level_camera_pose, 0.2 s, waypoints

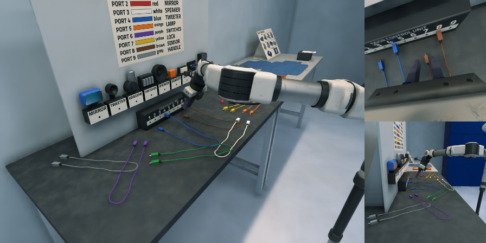R 8 423 965, -35 89 31, 65 0 76, 27. Base. Camera 497, -2 47 88, 100 4 0
R502606491465589531565500576027 B500500500

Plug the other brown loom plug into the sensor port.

R502614492
